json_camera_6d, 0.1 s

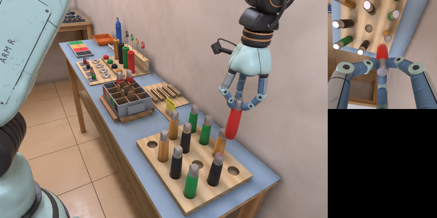R 187 -17 561, -4 82 57, 96 -12 24, 18, tips 0 -17 145, 15 8 146, -15 8 145. Base. Camera 518, 5 -82 -57
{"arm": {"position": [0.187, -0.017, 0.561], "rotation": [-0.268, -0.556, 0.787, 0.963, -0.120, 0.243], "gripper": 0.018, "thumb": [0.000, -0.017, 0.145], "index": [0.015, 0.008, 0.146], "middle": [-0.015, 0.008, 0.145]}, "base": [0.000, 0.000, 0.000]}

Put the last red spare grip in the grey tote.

{"arm": {"position": [0.153, -0.056, 0.573], "rotation": [-0.268, -0.557, 0.786, 0.962, -0.117, 0.245], "gripper": 0.003, "thumb": [0.000, 0.000, 0.136], "index": [-0.008, -0.005, 0.131], "middle": [0.007, -0.004, 0.131]}, "base": [0.000, 0.000, 0.000]}
